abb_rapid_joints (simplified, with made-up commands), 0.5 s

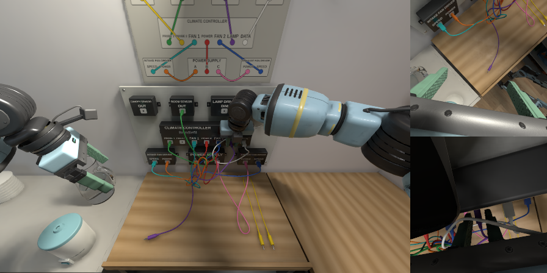R joints 124 22 -100 80 84 -75 60, 634 -109 240, 36 0 -93, -1 -100 0, 23. L joints 84 59 -34 123 94 -102 3, 429 269 301, 21 -30 -93, -81 -58 0, 110. Torso joints 446. Base. Head 0 34. Camera 179 0 579, 83 0 -55, 0 -100 0
T_ROB_R: MoveAbsJ [124.2,21.8,-100.2,79.6,84.0,-75.4,60.2], v10, fine, tool0;
T_ROB_R: g_MoveTo 23.4;
T_ROB_L: MoveAbsJ [84.3,59.4,-33.8,122.7,94.2,-102.4,3.1], v10, fine, tool0;
T_ROB_L: g_MoveTo 110.0;
Set_torso [446.5];
Set_base [0.0,0.0,0.0];
Set_head [0.1,33.7];

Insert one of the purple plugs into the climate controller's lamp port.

T_ROB_R: MoveAbsJ [128.2,23.5,-99.9,84.1,86.5,-77.8,62.2], v80, fine, tool0;
Set_base [-0.1,0.0,0.0];
Set_head [0.1,33.6];
